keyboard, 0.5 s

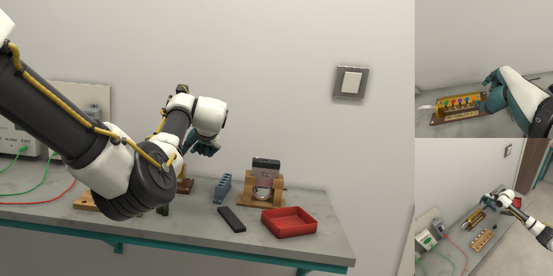R -31 326 915, -50 80 33, 56 0 83, 27, tips 15 18 125, 15 76 125, 6 44 73, -10 40 66, -22 40 58. Base. Camera 441, 2 29 96, 100 -7 0

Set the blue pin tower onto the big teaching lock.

> d25 f2 s6 e20 x1 index 0 -2 0 little 0 -1 2
